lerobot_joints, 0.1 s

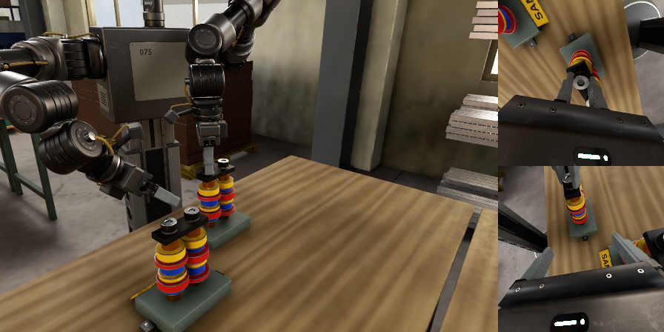R joints 94 46 -103 93 -50 42 -138, 518 -195 187, -22 71 -67, 96 29 0, 110. L joints 122 -11 -125 95 -46 27 -95, 471 -42 195, 0 0 -100, -92 38 0, 27. Torso joints 758. Base. Camera 1176 -405 518, -76 52 -37, 56 83 2
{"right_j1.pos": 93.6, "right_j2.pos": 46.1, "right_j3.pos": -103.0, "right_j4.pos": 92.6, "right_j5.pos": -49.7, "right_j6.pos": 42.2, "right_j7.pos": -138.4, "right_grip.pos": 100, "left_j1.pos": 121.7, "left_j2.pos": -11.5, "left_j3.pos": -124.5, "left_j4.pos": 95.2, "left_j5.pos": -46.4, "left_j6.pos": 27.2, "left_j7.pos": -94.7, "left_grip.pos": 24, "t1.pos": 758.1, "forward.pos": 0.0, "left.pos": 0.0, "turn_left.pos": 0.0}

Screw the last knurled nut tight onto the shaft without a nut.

{"right_j1.pos": 93.6, "right_j2.pos": 46.1, "right_j3.pos": -103.0, "right_j4.pos": 92.7, "right_j5.pos": -49.7, "right_j6.pos": 42.2, "right_j7.pos": -138.3, "right_grip.pos": 100, "left_j1.pos": 121.8, "left_j2.pos": -11.4, "left_j3.pos": -124.7, "left_j4.pos": 95.3, "left_j5.pos": -46.1, "left_j6.pos": 27.3, "left_j7.pos": -95.7, "left_grip.pos": 0, "t1.pos": 758.1, "forward.pos": 0.0, "left.pos": 0.0, "turn_left.pos": 0.0}
